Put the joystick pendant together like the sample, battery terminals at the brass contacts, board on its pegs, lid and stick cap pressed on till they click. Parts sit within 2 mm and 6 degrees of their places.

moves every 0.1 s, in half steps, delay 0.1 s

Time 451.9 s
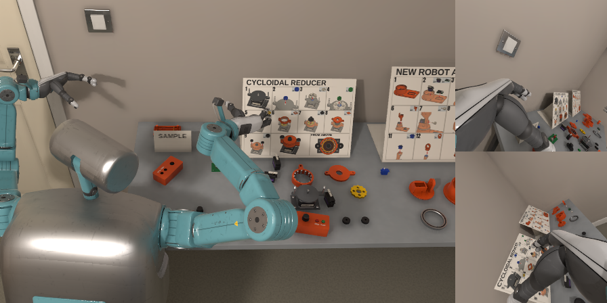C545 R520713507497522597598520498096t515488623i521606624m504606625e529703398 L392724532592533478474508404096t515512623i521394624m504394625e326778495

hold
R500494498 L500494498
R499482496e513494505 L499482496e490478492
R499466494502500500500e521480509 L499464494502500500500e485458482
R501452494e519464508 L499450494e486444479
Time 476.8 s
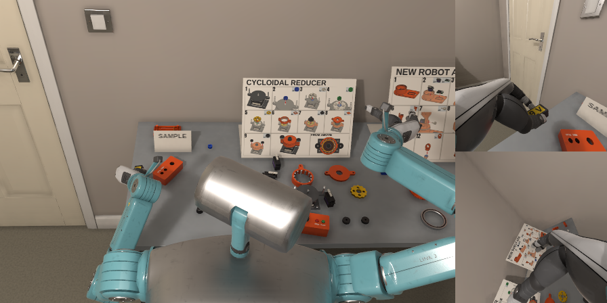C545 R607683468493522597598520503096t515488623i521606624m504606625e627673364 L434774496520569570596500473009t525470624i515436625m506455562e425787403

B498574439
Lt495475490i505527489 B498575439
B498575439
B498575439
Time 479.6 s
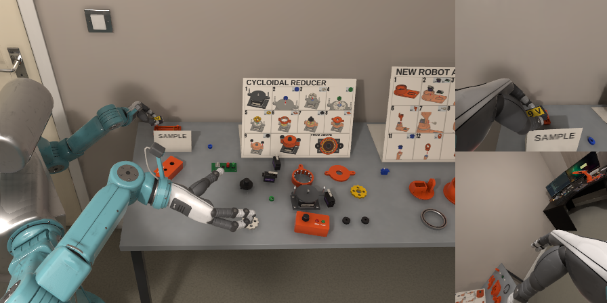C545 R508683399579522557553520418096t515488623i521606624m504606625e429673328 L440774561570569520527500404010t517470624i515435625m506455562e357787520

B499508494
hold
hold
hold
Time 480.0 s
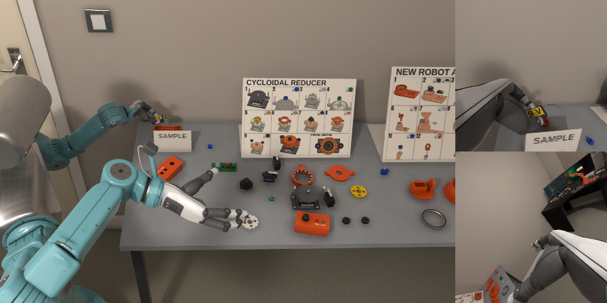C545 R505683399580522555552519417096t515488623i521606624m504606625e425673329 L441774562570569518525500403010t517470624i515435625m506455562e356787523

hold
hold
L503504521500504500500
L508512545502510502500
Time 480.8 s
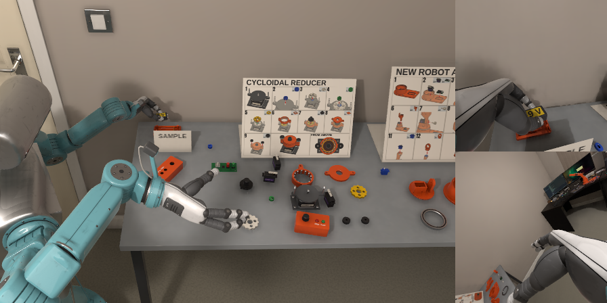C545 R505683399580522555552520417096t515488623i521606624m504606625e425673329 L444780574570570511514501401010t517470624i515435625m506455562e352785528

L503572531502522502500
L502554519502514500500
L500530508502508500500
hold
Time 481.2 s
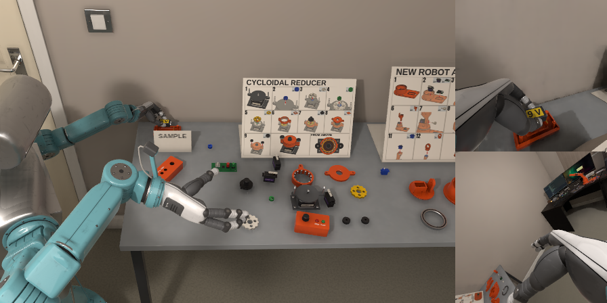C545 R505683399580522555552520417096t515488623i521606624m504606625e425673329 L445795581570571501499503400010t514470624i515435625m506455562e345783531

hold
hold
L502506498498494500500
L506510499496490499500
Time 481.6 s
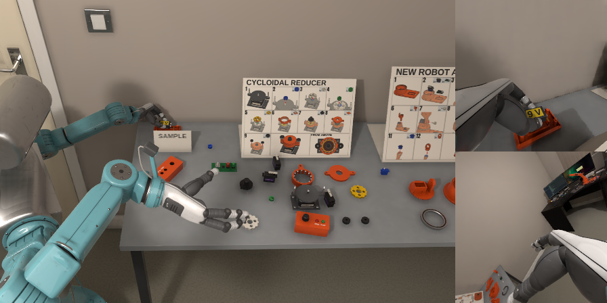C545 R505683399580522555552520417096t515488623i521606624m504606625e425673329 L445796582570572501497503400010t514470624i515435625m506455562e344783531

L508512502495488497500
L506510501495490497500
L502506500498494500500
hold
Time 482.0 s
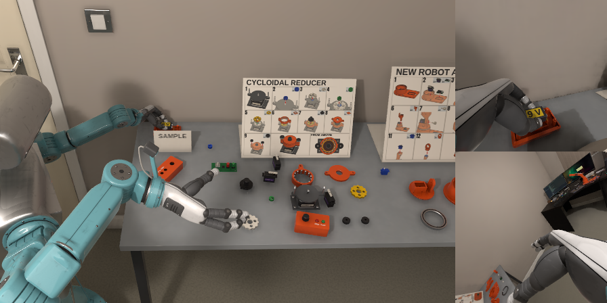C545 R505683399580522555552520417096t515488623i521606624m504606625e425673329 L446798582571571503505500400010t514470624i515435625m506455562e348785529

hold
L500500500
L500502500498498500500
L500504500498496500500t504473490
L500508500
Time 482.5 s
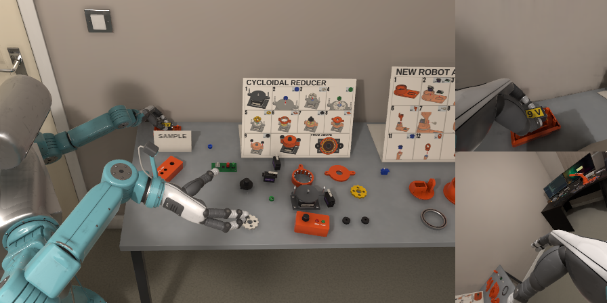C545 R505683399580522555552520417096t515488623i521606624m504606625e425673329 L446799582571571504506500400010t514470624i515435625m506455562e348785528

L502510500
L500512500
L500512500
L500512500
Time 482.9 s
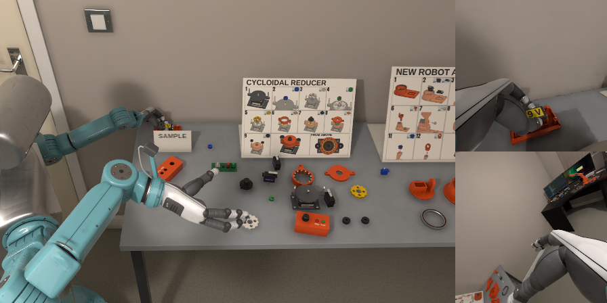C545 R505683399580522555552520417096t515488623i521606624m504606625e425673329 L446800582571571505507499400010t515470624i515435625m506455562e349785527

L500510500
L500510500
L500510500
hold
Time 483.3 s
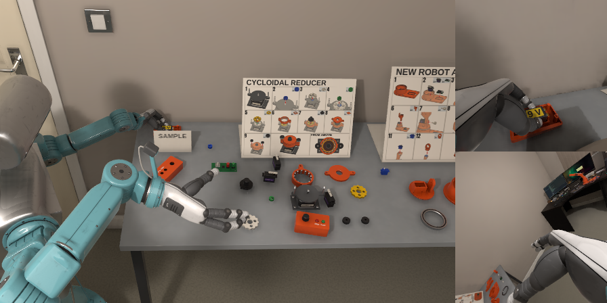C545 R505683399580522555552520417096t515488623i521606624m504606625e425673329 L446803582571571505507499400010t515470624i515435625m506455562e348786527

L500502500
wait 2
Lt502486496i502514496
L500498500t499500500i500501500
Lt500501500i500499500
L500498500t500501500i500499500
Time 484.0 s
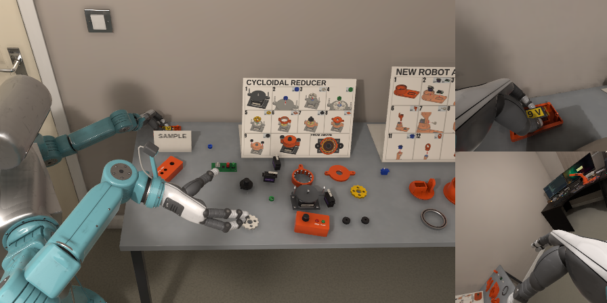C545 R505683399580522555552520417096t515488623i521606624m504606625e425673329 L446803582570571505507499400012t514472625i515434626m506455562e348786526

Lt500501500i500498500
Lt500502500i500498500
Lt500505500i500496500m500501504
Lt501506500m500502507
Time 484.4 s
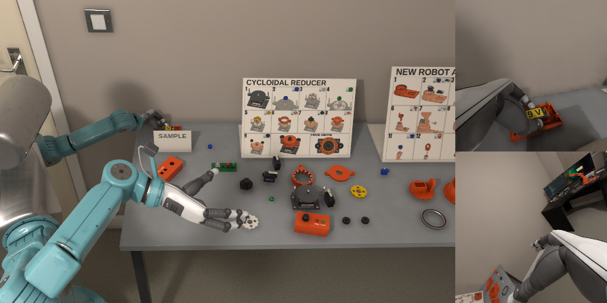C545 R505683399580522555552520417096t515488623i521606624m504606625e425673329 L446803582571571505507499400015t514473624i515432626m506455562e348786526

Li500499500m500501508
Lt501504500m500501507
Lt500501500m500500502
Li500499500m500500502
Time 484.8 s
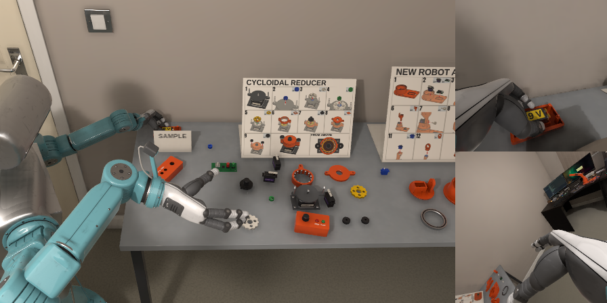C545 R505683399580522555552520417096t515488623i521606624m504606625e425673329 L446803582571571505507499400021t515479624i515429626m506457571e348786526

Lm500500502
L500488500
L500468500m500500502
L500450500t500503500i500496500e504488519
L500440500
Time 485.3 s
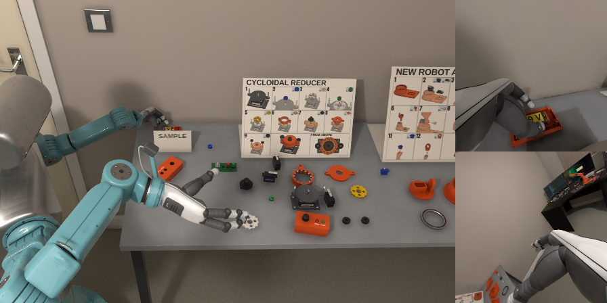C545 R505683399580522555552520417096t515488623i521606624m504606625e425673329 L446799582571571505508499400021t515479624i515428626m506457573e349786527

L500428500
L500414500498502498500
L510408490
L528412474500502498500e545478518
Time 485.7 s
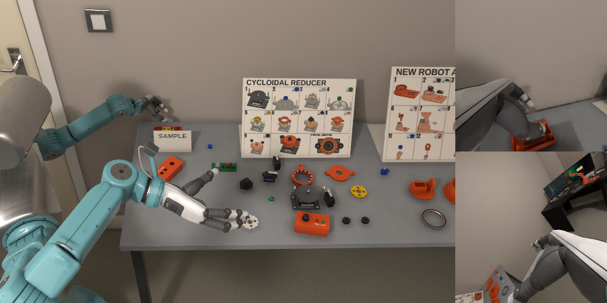C545 R505683399580522555552520417096t515488623i521606624m504606625e425673329 L446783582571570504507499400026t515482624i515424626m506457574e351782532

L551430454501502496500e560482507
L567452439e568490491
L575474431501502496500e571494475
L578488427e569496466
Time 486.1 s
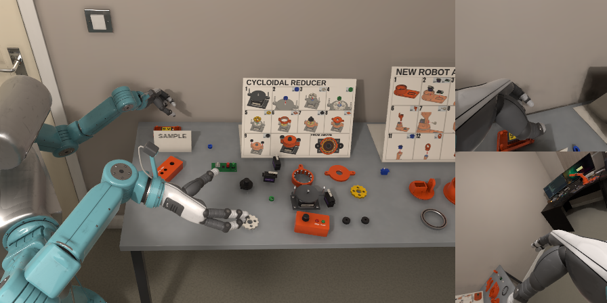C545 R505683399580522555552520417096t515488623i521606624m504606625e425673329 L457770571573568504506499400026t515482624i515424626m506457574e362779533

L578502427501500496500e564498461
L580512428501502496500e559498458
L577522429e548494470
L575534431501502496500e537484490
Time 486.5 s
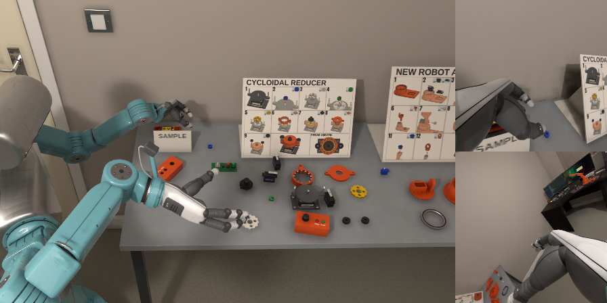C545 R505683399580522555552520417096t515488623i521606624m504606625e425673329 L474771556574567503505499400026t515482624i515424626m506457574e376778525

L570548436e528478504
L562560442501502496500e526484495
L555570449e524498477
L547576453499502496500e523506462
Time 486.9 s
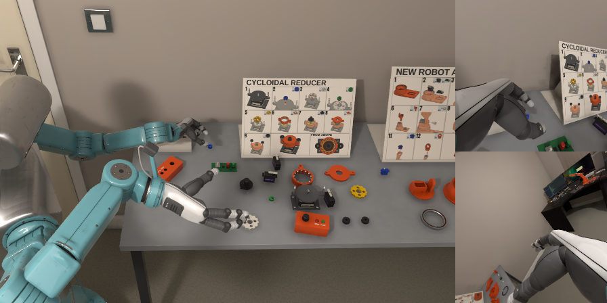C545 R505683399580522555552520417096t515488623i521606624m504606625e425673329 L488781543576565503504500400026t515482624i515424626m506457574e383775523

L539570464e518506463
L526556473e514504472
L516536483
hold
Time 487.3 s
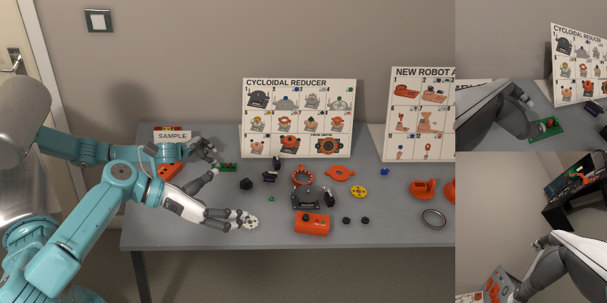C545 R505683399580522555552520417096t515488623i521606624m504606625e425673329 L496794536577564503504500400026t515482624i515424626m506457574e387776516

hold
hold
hold
L510520502
L520536502
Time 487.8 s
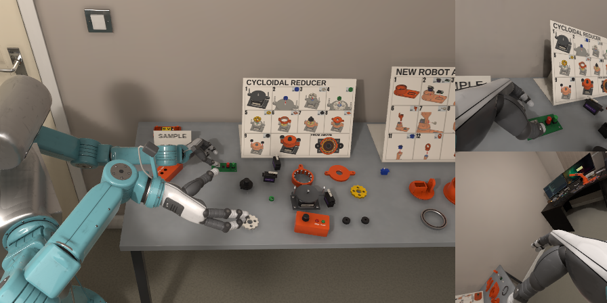C545 R505683399580522555552520417096t515488623i521606624m504606625e425673329 L496795536577564502503500400026t515482624i515424626m506457574e388776515

L522540503
L518534500t500496500i500504500
L514530501t500494500i500506500
L510524500t500494500i500506500
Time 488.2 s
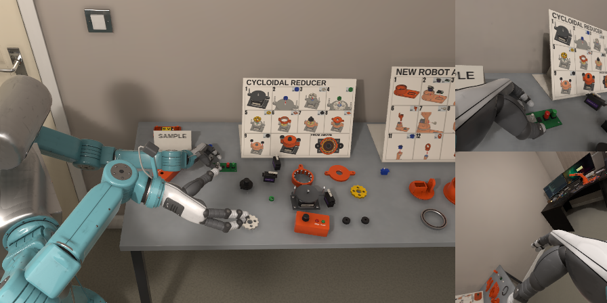C545 R505683399580522555552520417096t515488623i521606624m504606625e425673329 L500803536577564503504500400025t515481624i515425626m506457574e391774512

L504514501t500495500i500506500
Lt500496500i500507500
L500502500t500496500i500507500
Lt500495500i500507500
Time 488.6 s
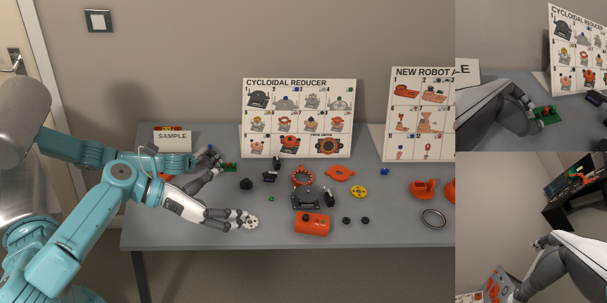C545 R505683399580522555552520417096t515488623i521606624m504606625e425673329 L501806536577564502503500400015t516475625i515432626m506457574e393774511

Lt500495499i501507498
L500502500500500500500t501485496i502516495m500500498
Lt502476492i504525490m500500497
Lm500500497
Lt502474491i504526490m500500497
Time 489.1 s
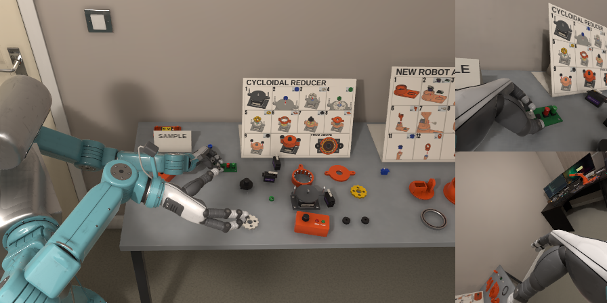C545 R505683399580522555552520417096t515488623i521606624m504606625e425673329 L501806536577564503503500400014t516475625i516434626m506457572e393774511

L500490500t501482495i502519494m500500497
L500470502t500487497i500513496m500500497
L495450505m500500497
L488436510m500500497
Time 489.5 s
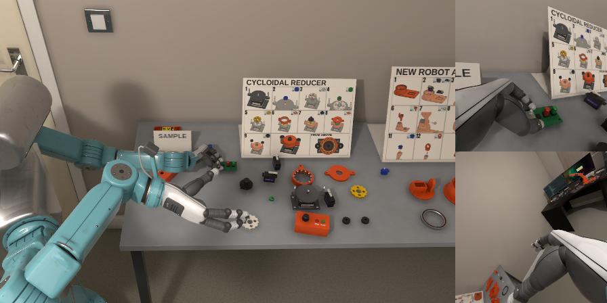C545 R505683399580522555552520417096t515488623i521606624m504606625e425673329 L501802536577564503503500400014t516475625i516434626m506457568e392774512

L480428518m500500497e485496531
L470416524e483494539
L460412532t500485496i502515495m500499497e478494542
L453414537t501483495i503517494e475492546
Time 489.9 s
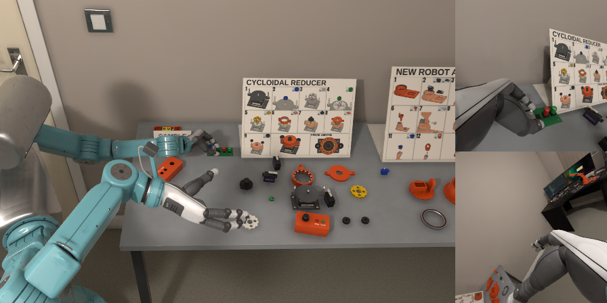C545 R505683399580522555552520417096t515488623i521606624m504606625e425673329 L496786540577564503504500400015t516475625i515434626m507457565e389773518

L445424545t501480494i503520493e469488557
L435438551500498500500t502477493i504522492m500499499e458492558
L427456560t502474492i504524491e445498553
L421474562t503472490i505526489e434502549
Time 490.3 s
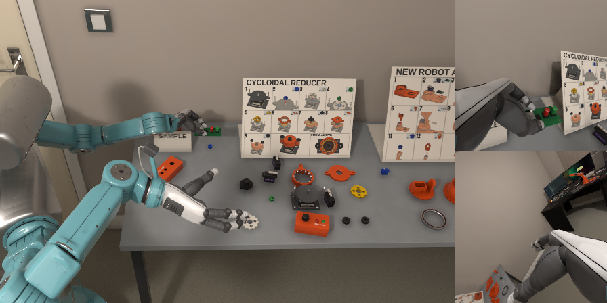C545 R505683399580522555552520417096t515488623i521606624m504606625e425673329 L484771550577564503504500400016t515476625i515435626m507455563e383771528

L418488566
L418504566t502479494i502520493
L420518564t502482495i497517494
L422534563t502487497i496513496e410504529
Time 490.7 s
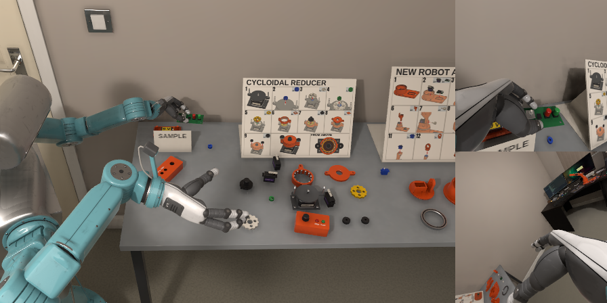C545 R505683399580522555552520417096t515488623i521606624m504606625e425673329 L466770564577564503504500400015t514475625i519435626m507455563e367773538

L428550558e409504521
L433562553e414504509
L441572546500498500500i502513496e424506501
L450576540e435506496
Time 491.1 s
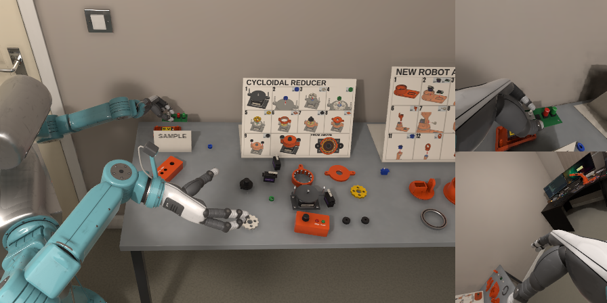C545 R505683399580522555552520417096t515488623i521606624m504606625e425673329 L452781575577564503504500400016t514475625i515434626m507455563e349774542

L460570532
L470554522
L483534513
L492516506
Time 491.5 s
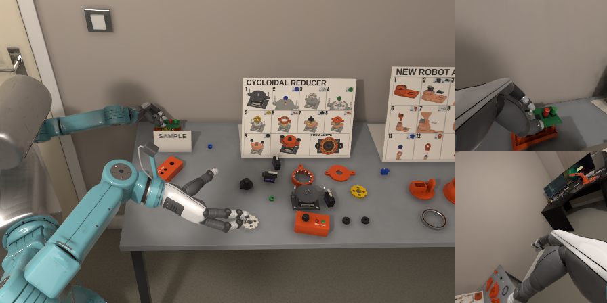C545 R505683399580522555552520417096t515488623i521606624m504606625e425673329 L444794581577564504505500400016t514475625i515434626m507455563e338775541

hold
hold
hold
L502510500498500498500
L502518500497500495500
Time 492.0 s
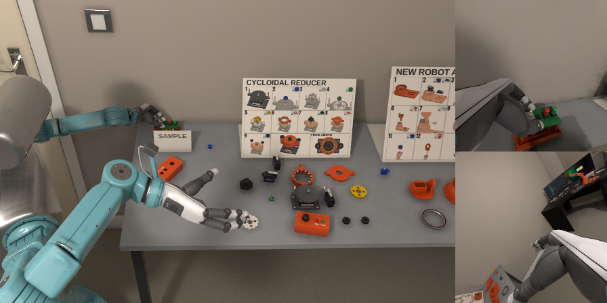C545 R505683399580522555552520417096t515488623i521606624m504606625e425673329 L444795582577564504505500400016t514475625i515434626m507455563e337775540

L500516500
hold
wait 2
L500502500
L500506498
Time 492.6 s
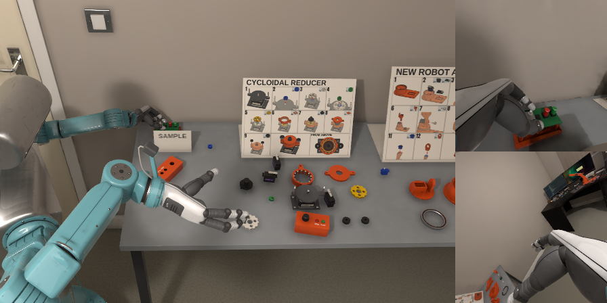C545 R505683399580522555552520417096t515488623i521606624m504606625e425673329 L444797582578562503505498400016t514475625i515434626m507455563e337776539

L500508498498500500500
L500510500
L500510500
L500510500
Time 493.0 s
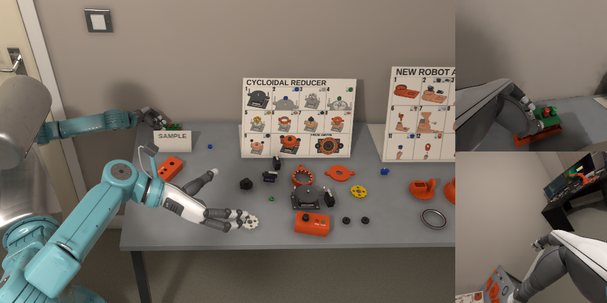C545 R505683399580522555552520417096t515488623i521606624m504606625e425673329 L444799582579562503505498400016t514475625i515434626m507455563e337777539

L500508500
hold
L500504500
hold
Lt502484496i503515495
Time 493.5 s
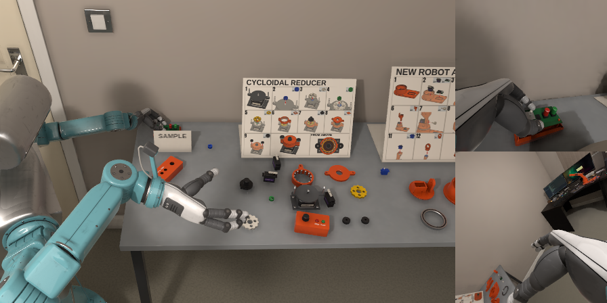C545 R505683399580522555552520417096t515488623i521606624m504606625e425673329 L444800582579562503505498400016t515476625i515435626m507455563e337777538

Lt502482495i503516495
L500502500t501488497i501511497m500500502
L500498500t500497499i500499499m500502507
Lt499504500i499492500m500501507
Lt500506500i500491500
Li499491500m500500502
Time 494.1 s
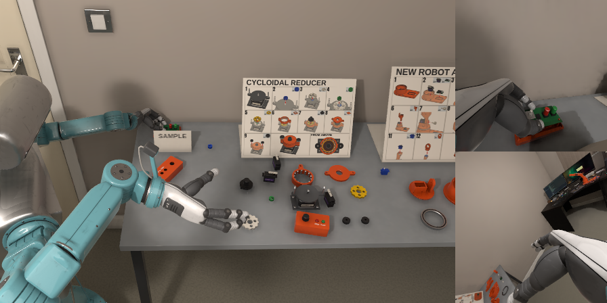C545 R505683399580522555552520417096t515488623i521606624m504606625e425673329 L444800582578562503505498400016t515475624i516433625m507457568e337777538

Lt500503500i500496500m500500505
Li500499500
Li500501500
hold
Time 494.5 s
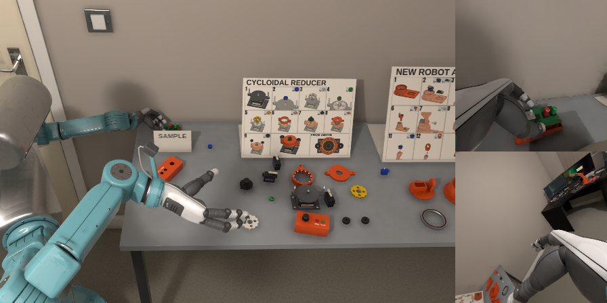C545 R505683399580522555552520417096t515488623i521606624m504606625e425673329 L444800582578562503505498400025t515481625i515425625m507456573e337777538

L500488500
L500468500
L500454498502502500500t500505500i500495500e498480520
L503450495502508500500t500511500i500489500
